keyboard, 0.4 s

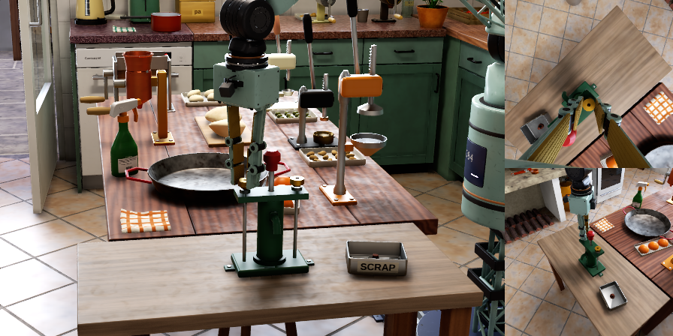R -7 581 1721, 0 100 0, -76 0 65, 31. Camera 1562, 0 31 95, 100 -1 0

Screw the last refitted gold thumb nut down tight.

> e35 x19
